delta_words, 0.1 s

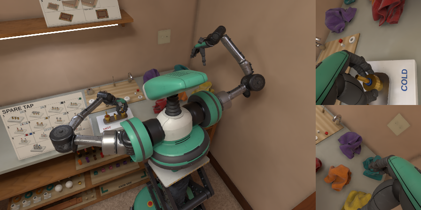R 252 533 1044, 0 100 0, -51 0 86, 96, tips 15 -12 123, 21 106 124, 4 106 125, -13 107 122, -28 104 102. L -238 841 893, -1 100 -1, -53 -2 -84, 27, tips 15 -26 124, 24 -68 125, 5 -68 125, -10 -42 57, -22 -42 51. Base. Camera 920, 0 66 75, 100 0 0

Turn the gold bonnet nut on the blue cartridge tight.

R right 0t500500500 L left 1 away 1 cw 26 tipright 1 close 15t501472490i498516495m500513495r500500500l501501500 B500500500
